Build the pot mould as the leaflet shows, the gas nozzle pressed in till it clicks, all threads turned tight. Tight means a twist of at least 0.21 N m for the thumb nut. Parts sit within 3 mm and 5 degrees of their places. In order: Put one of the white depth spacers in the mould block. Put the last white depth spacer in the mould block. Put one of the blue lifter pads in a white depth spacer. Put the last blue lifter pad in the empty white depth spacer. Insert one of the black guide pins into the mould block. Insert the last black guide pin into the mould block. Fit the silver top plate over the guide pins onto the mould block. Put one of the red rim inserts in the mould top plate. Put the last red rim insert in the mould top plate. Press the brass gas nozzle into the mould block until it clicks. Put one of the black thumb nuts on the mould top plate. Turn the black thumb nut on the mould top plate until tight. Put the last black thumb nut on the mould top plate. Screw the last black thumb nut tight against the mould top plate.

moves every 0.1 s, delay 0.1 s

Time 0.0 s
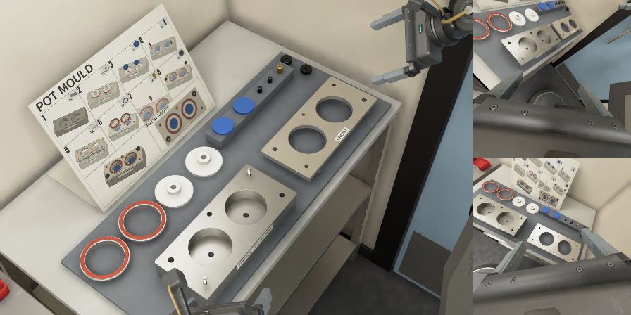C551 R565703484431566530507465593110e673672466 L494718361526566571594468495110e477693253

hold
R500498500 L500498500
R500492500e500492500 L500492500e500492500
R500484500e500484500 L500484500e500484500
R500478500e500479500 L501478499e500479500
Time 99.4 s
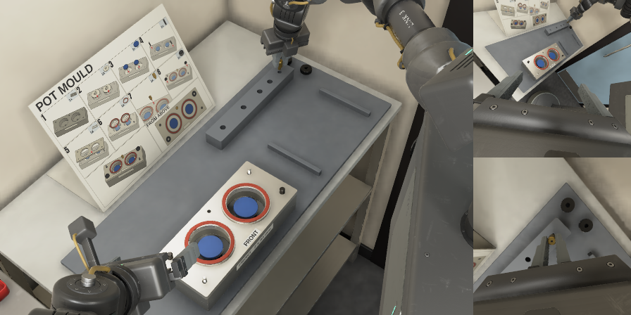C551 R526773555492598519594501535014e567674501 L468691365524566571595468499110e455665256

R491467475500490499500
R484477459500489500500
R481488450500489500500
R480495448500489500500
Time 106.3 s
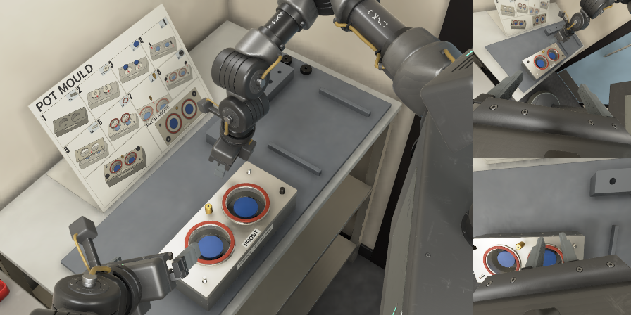C551 R491762462479597511548500588029e539666493 L468691365524566571595468499110e455666256

R520501550501510501500e544501517
R520501550501510502500e543500514
R520502550502510501500
R520501550502510501503
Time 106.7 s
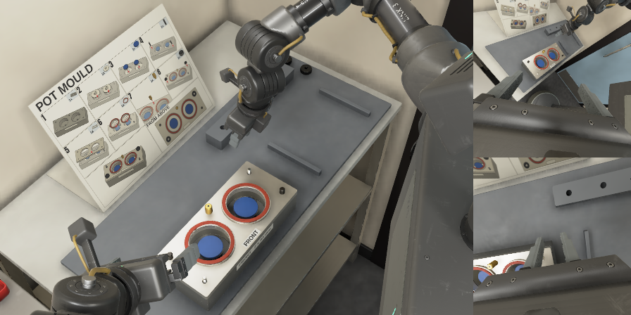C551 R499763483479597516560500580033e557666500 L468691364524566572595468499110e455666256

R520500550502510501500
R521501551502510501500
R520501550502510501500
R520501550501510502504e525499501
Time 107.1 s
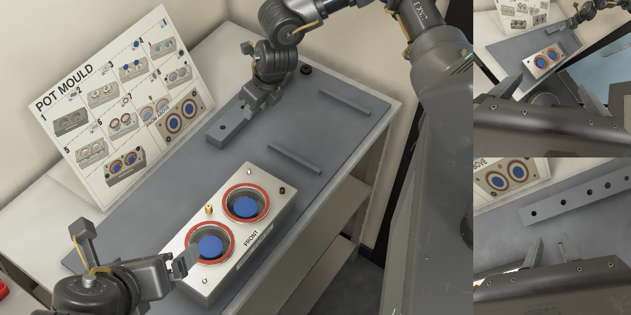C551 R508763505481596521571499570036e573668502 L468691364524566572595468499110e455666256

R520501549501510502500
R521501550502510501500
R521502550502510501500
R520501550502510501503
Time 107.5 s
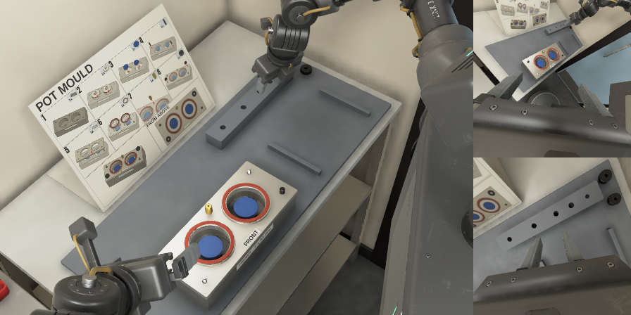C551 R517764526483595525581499559040e582668503 L468691364524566572595468499110e455666256

R520501550502510501500
R519501549502510501500
R520502549502509501500
R519507549502509501504
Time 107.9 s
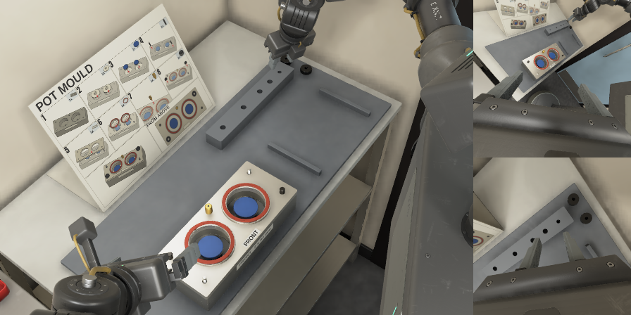C551 R526764548485594530589499546043e585669503 L468691364524566572595468499110e455666256

R516515547502511502500
R511521538502511501500
R505523524502509501500
R501520512501506500500
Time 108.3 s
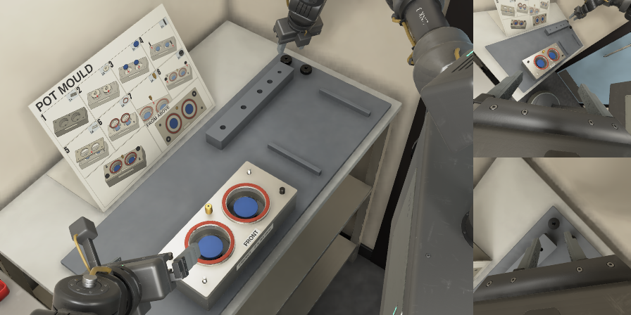C551 R533771566489593534595500532047e578673502 L468691364524566572595468499110e455666256

R500510504501503500500
hold
hold
hold
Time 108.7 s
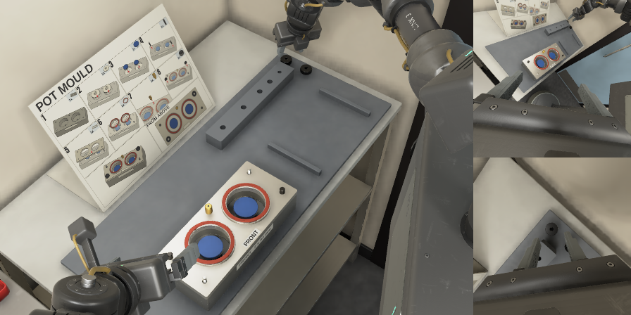C551 R533775568490593535596500528047e573677502 L468691364524566572595468499110e455666256

R498509503
R497517506501500501500
R497521508
R497520509
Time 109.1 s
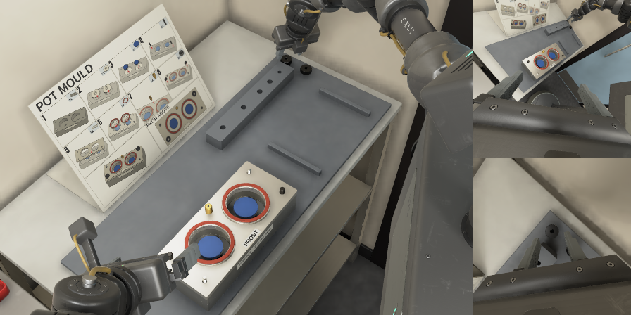C551 R532780570489593536596500528047e570680501 L468691364524566572595468499110e455666256

R497519507
R498516506
R499510503
hold
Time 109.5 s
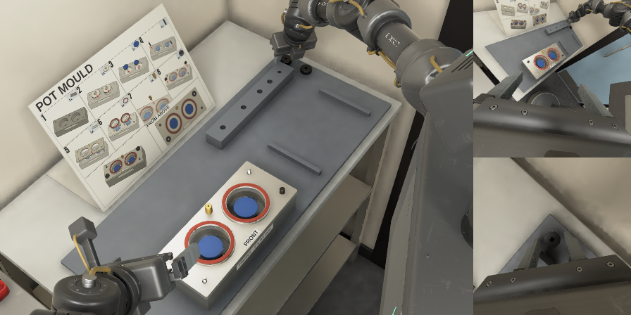C551 R531787573489593536596500528047e562690498 L468691364524566572595468499110e455666256

hold
R500499500500500500460
R500499500500500500460
R500500500500500500460
